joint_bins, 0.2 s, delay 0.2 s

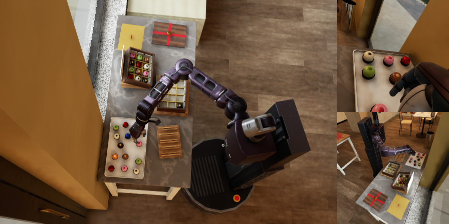R joints 84 58 -95 98 98 -43 5, 518 -162 899, -15 20 -97, 82 58 -1, 22, tips 12 16 104, 13 63 105, 5 36 62, -8 34 56, -18 33 50. Torso joints 626. Base. Camera 610 319 2683, -14 -32 -94, -98 20 8

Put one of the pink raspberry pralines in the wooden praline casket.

126 127 128 127 127 130 127 68 128 128 128 128 128 128 128 128 128 128 128 128 128 128 128 128 128 128 128
